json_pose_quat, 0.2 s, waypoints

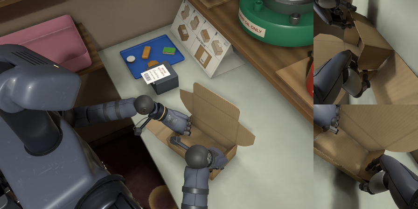R 430 -118 60, -14 -2 -99, 98 12 -14, 21, tips 12 28 126, 14 82 125, 6 46 64, -10 43 56, -21 42 51. L 508 75 29, 58 5 -81, -10 100 -1, 0, tips 16 -37 106, 19 -49 108, 7 -45 62, -10 -43 56, -22 -41 51. Base. Camera 42 -448 1064, 35 52 -78, 76 -65 -10
{"right": {"position": [0.430, -0.118, 0.060], "rotation": [0.046, -0.662, -0.747, 0.051], "gripper": 0.021, "thumb": [0.012, 0.028, 0.126], "index": [0.014, 0.082, 0.125], "middle": [0.006, 0.046, 0.064], "ring": [-0.010, 0.043, 0.056], "little": [-0.021, 0.042, 0.051]}, "left": {"position": [0.508, 0.075, 0.029], "rotation": [0.305, -0.047, 0.951, 0.011], "gripper": 0.000, "thumb": [0.016, -0.037, 0.106], "index": [0.019, -0.049, 0.108], "middle": [0.007, -0.045, 0.062], "ring": [-0.010, -0.043, 0.056], "little": [-0.022, -0.041, 0.051]}, "base": [0.000, 0.000, 0.000]}

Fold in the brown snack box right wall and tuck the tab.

{"right": {"position": [0.433, -0.118, 0.059], "rotation": [0.046, -0.665, -0.744, 0.051], "gripper": 0.023, "index": [0.019, 0.085, 0.124], "little": [-0.021, 0.041, 0.052]}, "left": {"position": [0.508, 0.076, 0.020], "rotation": [0.300, -0.045, 0.953, 0.014], "thumb": [0.020, -0.056, 0.095], "index": [0.023, -0.033, 0.095], "middle": [0.007, -0.045, 0.063]}}
